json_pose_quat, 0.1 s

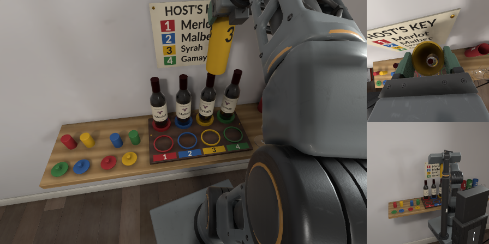R 433 -138 429, 73 -16 -67, -21 -98 0, 64. Base. Camera 11 139 592, 59 -23 -77, -36 -93 0
{"arm": {"position": [0.433, -0.138, 0.429], "rotation": [0.042, 0.907, -0.100, 0.406], "gripper": 0.064}, "base": [0.000, 0.000, 0.000]}

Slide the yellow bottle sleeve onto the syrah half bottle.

{"arm": {"position": [0.435, -0.126, 0.427], "rotation": [0.041, 0.908, -0.097, 0.406], "gripper": 0.056}}
